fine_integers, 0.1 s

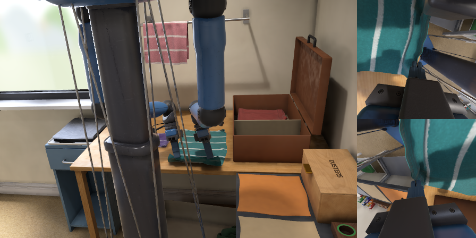R 281 -141 817, -30 -32 -90, 91 19 -37, 2. L 252 10 815, -32 -26 -91, -91 -20 38, 2. Base. Camera -895 -507 1516, 85 37 -38, 37 -93 -8
28088,-14056,81737,-18405,-23965,6965,190,25215,955,81530,21498,-16717,-1336,190,0,0,0

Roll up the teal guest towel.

29467,-13807,81814,-17914,-23615,7714,393,26463,1218,81602,21098,-16282,-1968,344,6,2,0
